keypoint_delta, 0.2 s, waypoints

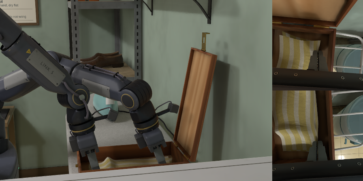R -113 457 995, 24 97 5, 20 0 -98, 2. L 73 457 1031, 34 94 7, 19 0 -98, 2. Base. Camera 1371, 0 23 97, 100 1 0

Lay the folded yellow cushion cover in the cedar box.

R499499501497501517504501482 L500500500503500483496500518 B501500499
